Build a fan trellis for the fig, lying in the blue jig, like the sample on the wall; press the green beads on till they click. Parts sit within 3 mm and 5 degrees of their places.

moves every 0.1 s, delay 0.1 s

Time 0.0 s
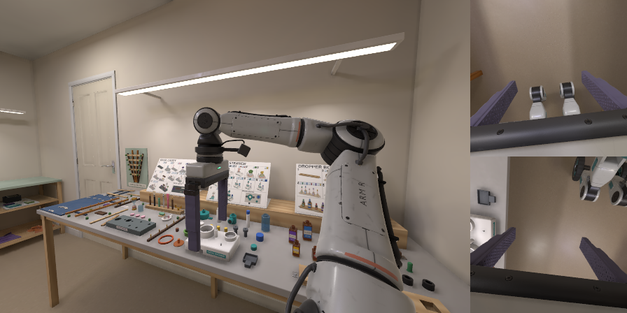C504 R484553345500600499466499406128e557499330 L406562267500600500534500594128e427507196 E430504

hold
R500498500 L500498500
R500493500e500493500 L500493500e500493500
R500486500e500485500 L500486500e500485500
R500480500e500480500 L500480500e500480500
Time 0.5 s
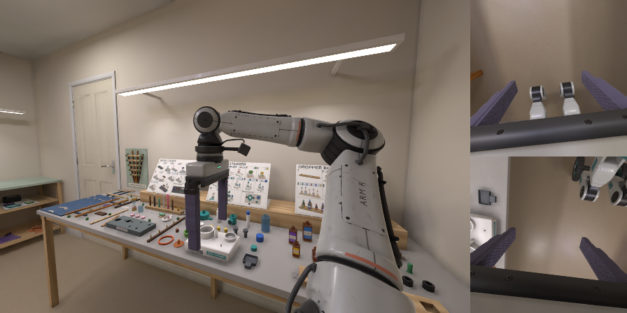C504 R484552345500600499466499406128e557499330 L406561267500600500534500594128e427507196 E430504

R500476500e499479500 L500476500e501479501
R500475500e499478499 L500475500e501479501
R500478500e500479499 L500477500e501479500
R500480500e500480500 L500480500e500480500
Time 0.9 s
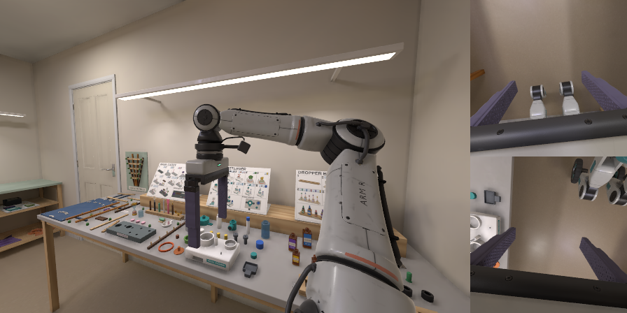C504 R484551345500600499466499406128e556499330 L406560267500600500534500594128e427508196 E430504

R500480500e500480500 L500481500e500480500
R500480500e500480500 L500481500e500480500
R500481500e500480500 L500480500e500480500
R500481500e500481501 L500481500e499480500
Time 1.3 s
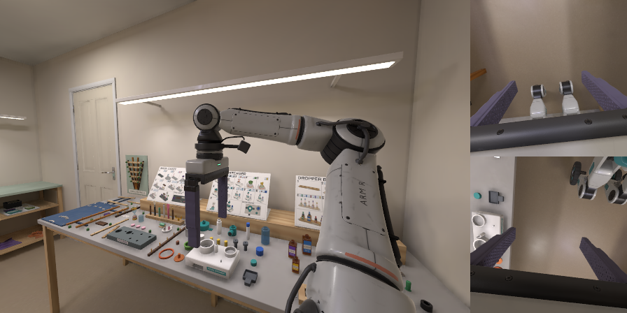C504 R484551345500600499466499406128e556498330 L406560267500600500534500594128e427507196 E430504

R500481500e500480501 L500481500e499480500
R500479500e500479500 L500479500e500479500
R500479500e500479500 L500479500e500479500
R500482500e501480500 L500482500e499480499
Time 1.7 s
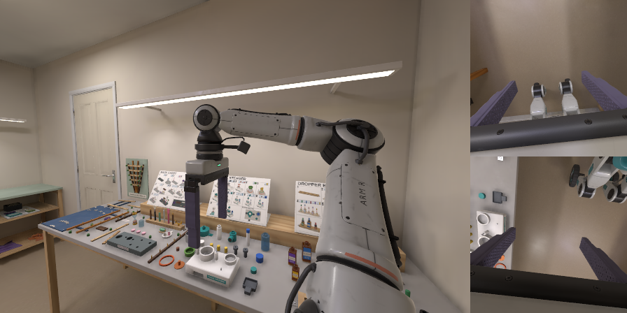C504 R484551345500600499466499406128e556498330 L406560267500600500534500594128e427507196 E430504

R500489500e501484501 L500489500e498484498
Re501492501 L500495500e499492499
R500499500 L500499500
hold
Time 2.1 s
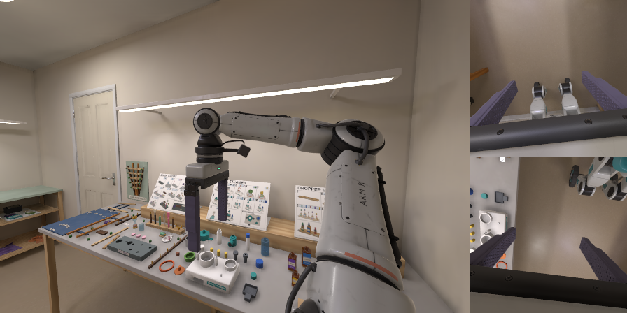C504 R484553345500600499466499406128e557499330 L406562267500600500534500594128e427507196 E430504

hold
hold
R501509502500500500460 L496502490500499500460
R501521504500500500460 L491505477500498500460
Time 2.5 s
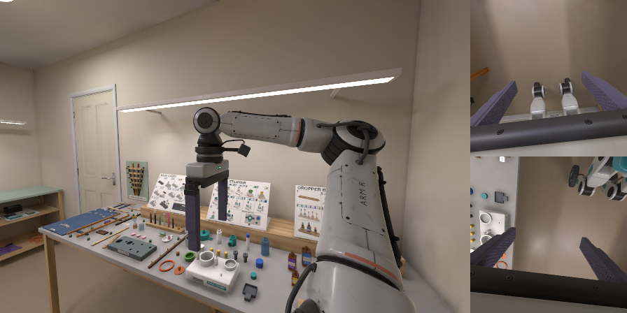C504 R485556345500600499466499406127e557499331 L405562264500600500533500595128e426507194 E430504

R502533506500500500460 L485509461500497500460
R503542508500500500460 L481512448500496500500
R503547509500500500460e506516511 L480514441500495499460e490502443
R503548509501500500460e504514509 L479515438500495499460e494504443
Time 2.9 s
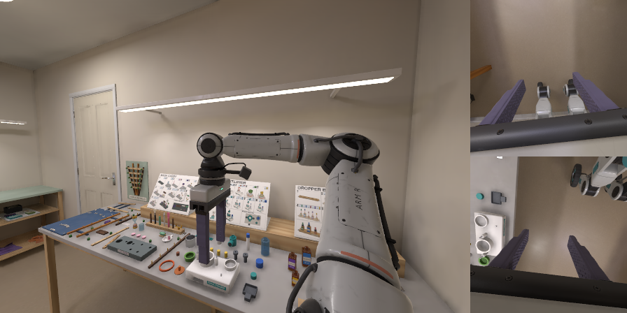C504 R486572348500600499466499406057e560506336 L398567245500600501527499596088e421508173 E430504

R503548509501500500473e503514510 L481516437499495500460e497508444
R503548509e501513510 L483516437499495500460e501511445
R503547510e499512509 L486517437499495500460e505513446
R503545509e497511509 L489518436499495500480e509516447
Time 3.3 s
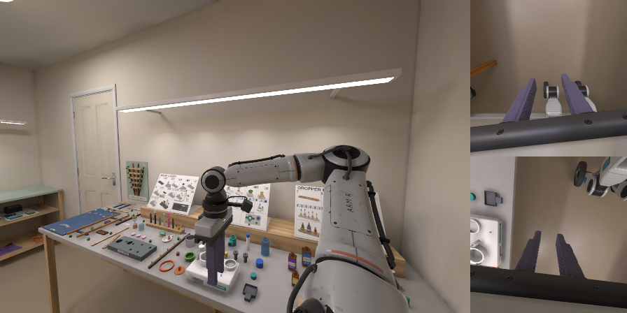C504 R487596353500600499466499406030e560512340 L390576213499600501519499598030e421512148 E430504

R502536506 L493519435499495499500e512518448
R502524505 L496520435499494499500e516521449
R501512503 L500521436499494500500e520524451
L504522436499495500500e525528452
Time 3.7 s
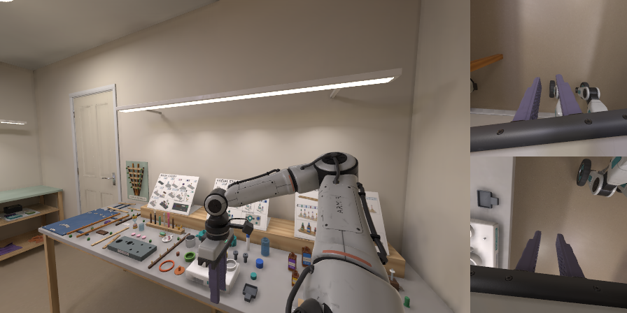C504 R488605355500600499466499406030e558515343 L389585185500600501511499599030e429522124 E430504

L509522437499495500500e529531454
L514523439499495500500
L519523441499495500500
L524524442499495499500
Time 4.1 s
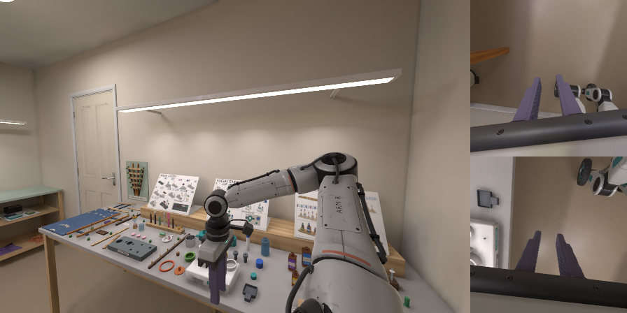C504 R487605355500600500466500406030e558515343 L397596158499600501503499600030e444539105 E430504

L528524446499495499500
L530523452499495499500
L525518464499496500500
L518511476
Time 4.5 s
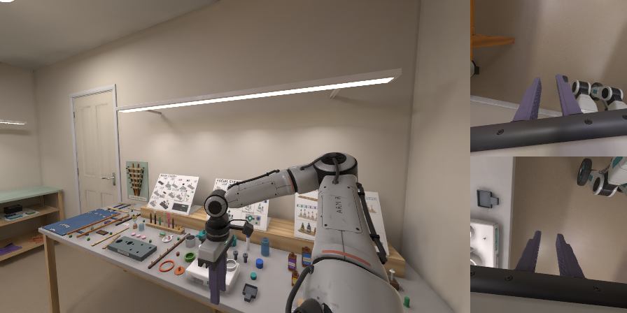C504 R487605355500600500466500406030e558515343 L407604142499600502497498600030e463560095 E430504

L509505488498499499500
L503501496
hold
hold
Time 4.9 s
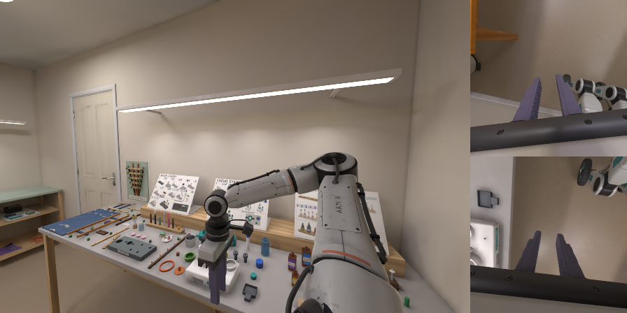C504 R487605355500600500466500406030e558515343 L410605138500600500496500600030e466562095 E430504

L500500500
B503500500
B508500501
R500501500 B513500501
B518500502
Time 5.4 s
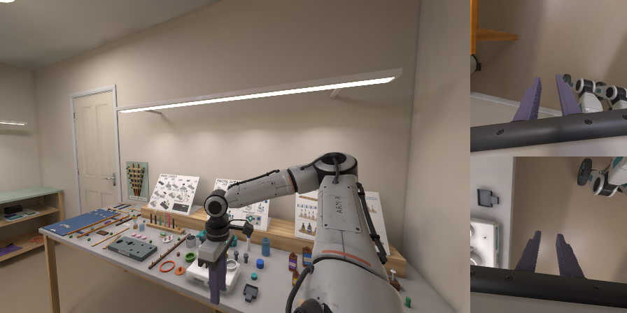C504 R487605355500600500466500406030e557515343 L410605138500600500496500600030e465562095 E430504

B524500502
B529500503
B534500503
R499500500 B539500504
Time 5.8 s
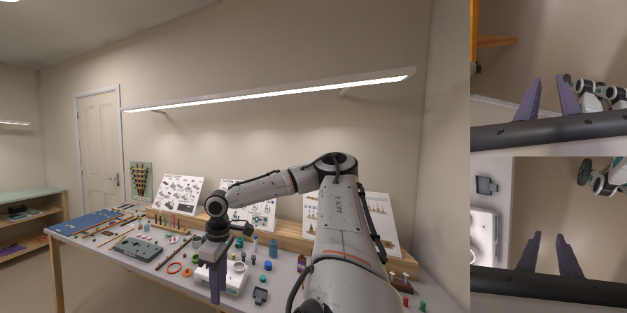C504 R488605355500600500466500406030e556515344 L410605138500600500496500600030e464562096 E430504

B543500504
B547500504
B552500504
B556501505
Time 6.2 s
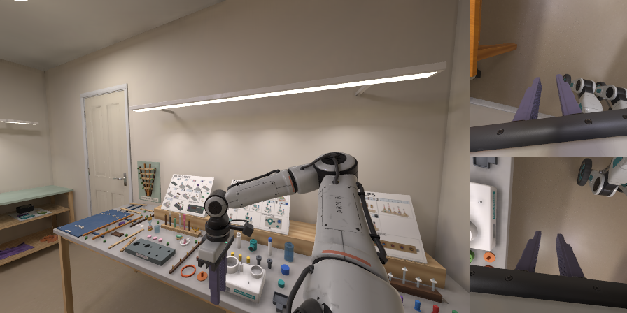C504 R487605355500600500466500406030e555515344 L410605138500600500496500600030e463562096 E430504

B559501506
B561500506
B564500506
B567500506
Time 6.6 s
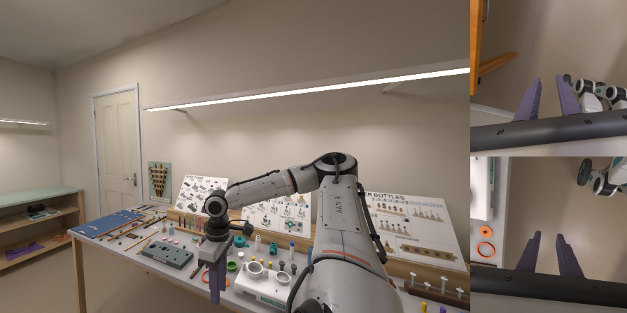C504 R487605355500600500466500406030e558515343 L410605138500600500496500600030e466562095 E430504

B569501506
B571501507
B572501507
B573500507
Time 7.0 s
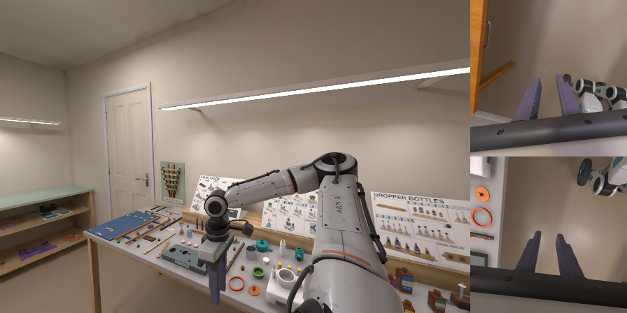C504 R488605355500600500466500406030e554515345 L410605138500600500496500600030e462562096 E430504

B573500507
B574500507
B573501507
B573501506
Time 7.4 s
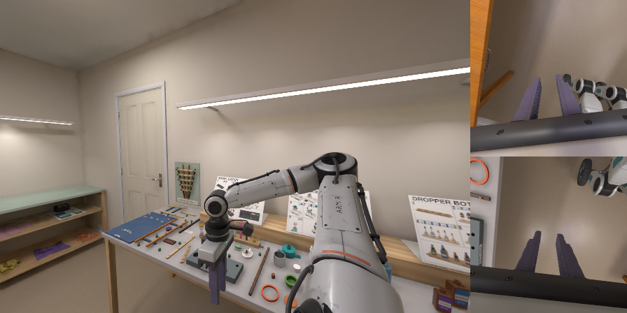C504 R488605355500600500466500406030e554515344 L410605138500600500496500600030e462562096 E430504

B571500506
B570500507
B568500507
B566500506
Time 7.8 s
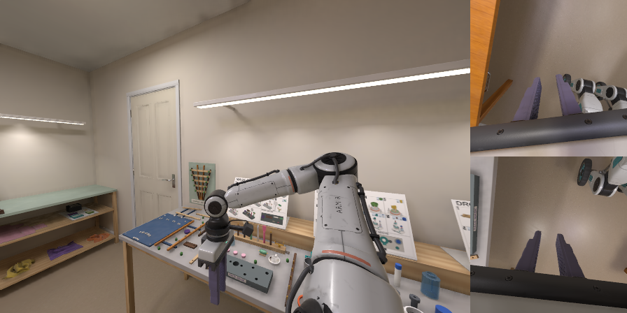C504 R488605355500600500466500406030e558515343 L410605138500600500496500600030e466562095 E430504

B563501506
B560501506
B557500505
B553500504
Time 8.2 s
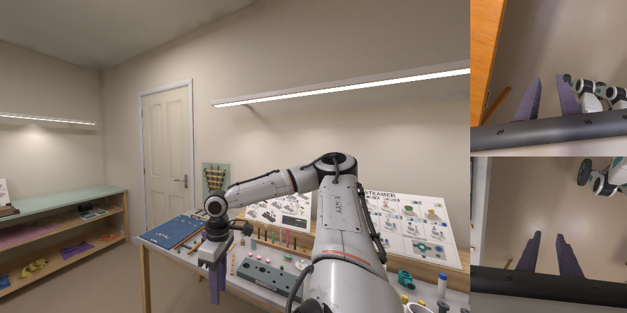C504 R488605355500600500466500406030e555515344 L410605138500600500496500600030e463562096 E430504

B549500504
B545500505
B541500504
B536500503
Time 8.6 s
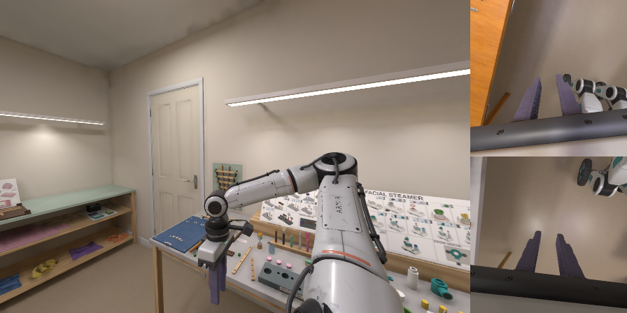C504 R488605355500600500466500406030e556515344 L410605138500600500496500600030e464562096 E430504

B531500503
B526500503
B521500502
B516500501
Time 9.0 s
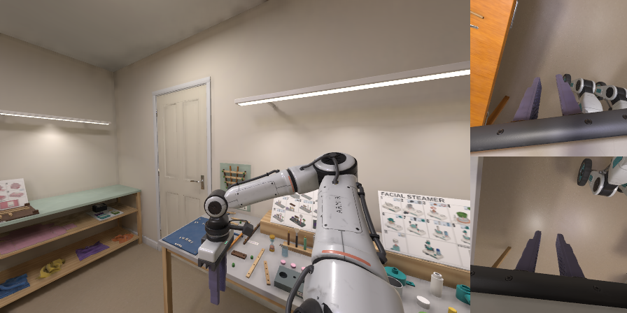C504 R488605355500600500466500406030e558515343 L410605138500600500496500600030e465562095 E430504

B510500501
B505500500
B504500497
B508500488
